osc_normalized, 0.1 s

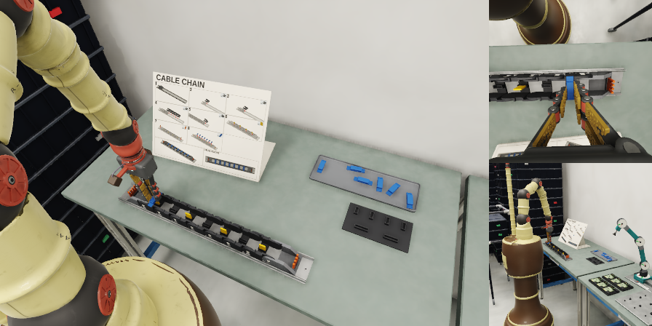R 382 243 60, 0 1 -100, -1 100 1, 15. Base. Camera 37 -313 824, 56 35 -75, 45 -89 -8

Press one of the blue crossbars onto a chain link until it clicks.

[-0.002, -0.001, 0.001, 0.000, 0.000, 0.000, 0.88, 0.000, 0.000, 0.000]
